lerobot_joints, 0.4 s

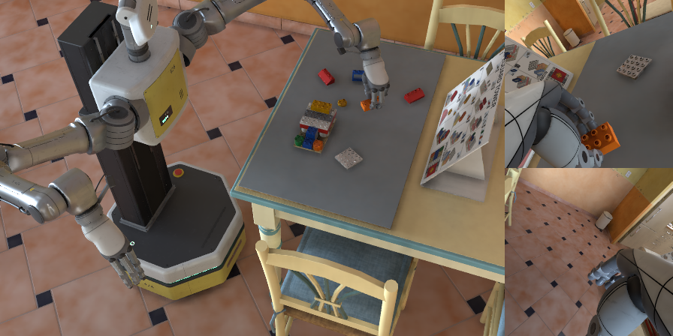R joints 82 134 -70 101 -76 70 -165, 371 -621 284, 0 0 -100, 90 -43 0, 104, tips 9 -10 133, 25 112 135, 7 113 135, -11 113 131. L joints 86 73 -84 96 107 -44 -9, 710 300 81, 0 0 -100, -69 72 0, 26, tips 15 -29 134, 25 -70 136, 7 -72 135, -11 -44 62. Torso joints 555. Base. Camera 1070 -1174 1608, -31 55 -78, 91 41 -7
{"right_j1.pos": 82.3, "right_j2.pos": 134.3, "right_j3.pos": -69.8, "right_j4.pos": 100.6, "right_j5.pos": -75.9, "right_j6.pos": 70.4, "right_j7.pos": -165.3, "right_grip.pos": 100, "right_thumb_x.pos": 8.8, "right_thumb_y.pos": -9.9, "right_thumb_z.pos": 133.1, "right_index_x.pos": 24.9, "right_index_y.pos": 112.3, "right_index_z.pos": 134.9, "right_middle_x.pos": 6.5, "right_middle_y.pos": 112.7, "right_middle_z.pos": 135.3, "right_ring_x.pos": -11.4, "right_ring_y.pos": 113.1, "right_ring_z.pos": 131.3, "left_j1.pos": 85.9, "left_j2.pos": 73.2, "left_j3.pos": -84.4, "left_j4.pos": 96.5, "left_j5.pos": 106.6, "left_j6.pos": -44.5, "left_j7.pos": -9.1, "left_grip.pos": 25, "left_thumb_x.pos": 15.1, "left_thumb_y.pos": -29.2, "left_thumb_z.pos": 133.9, "left_index_x.pos": 25.1, "left_index_y.pos": -70.3, "left_index_z.pos": 135.6, "left_middle_x.pos": 7.3, "left_middle_y.pos": -71.6, "left_middle_z.pos": 134.6, "left_ring_x.pos": -10.6, "left_ring_y.pos": -44.3, "left_ring_z.pos": 62.3, "t1.pos": 554.8, "forward.pos": 0.0, "left.pos": 0.0, "turn_left.pos": 0.0}

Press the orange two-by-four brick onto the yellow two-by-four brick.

{"right_j1.pos": 82.3, "right_j2.pos": 134.3, "right_j3.pos": -69.8, "right_j4.pos": 100.6, "right_j5.pos": -75.9, "right_j6.pos": 70.4, "right_j7.pos": -165.3, "right_grip.pos": 100, "right_thumb_x.pos": 8.8, "right_thumb_y.pos": -9.9, "right_thumb_z.pos": 133.1, "right_index_x.pos": 24.9, "right_index_y.pos": 112.2, "right_index_z.pos": 134.9, "right_middle_x.pos": 6.5, "right_middle_y.pos": 112.7, "right_middle_z.pos": 135.4, "right_ring_x.pos": -11.4, "right_ring_y.pos": 113.0, "right_ring_z.pos": 131.4, "left_j1.pos": 85.9, "left_j2.pos": 75.6, "left_j3.pos": -80.0, "left_j4.pos": 100.7, "left_j5.pos": 113.6, "left_j6.pos": -49.7, "left_j7.pos": -18.0, "left_grip.pos": 11, "left_thumb_x.pos": 18.6, "left_thumb_y.pos": -60.5, "left_thumb_z.pos": 122.4, "left_index_x.pos": 22.9, "left_index_y.pos": -52.6, "left_index_z.pos": 129.8, "left_middle_x.pos": 6.4, "left_middle_y.pos": -58.7, "left_middle_z.pos": 129.3, "left_ring_x.pos": -10.6, "left_ring_y.pos": -46.6, "left_ring_z.pos": 60.5, "t1.pos": 554.8, "forward.pos": 0.0, "left.pos": 0.0, "turn_left.pos": 0.0}
